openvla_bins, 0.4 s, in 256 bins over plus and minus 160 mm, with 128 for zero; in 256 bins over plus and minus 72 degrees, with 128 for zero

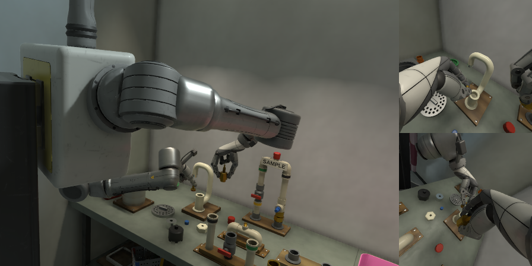R 96 163 1198, -9 97 22, -95 -15 26, 23, tips 15 30 134, 26 68 135, 6 70 135, -11 46 60. L -26 204 1244, 53 73 44, 39 25 -89, 0, tips 17 -42 134, 19 -61 135, 7 -48 68, -11 -46 61. Base. Camera 633, 9 -97 -23

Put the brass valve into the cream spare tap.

128 128 128 128 128 128 19 128 128 128 128 128 128 128 128 128 128 128 128 149 139 142 128 132 129 1 128 128 128 128 128 128 128 128 128 128 128 128 128 128 128
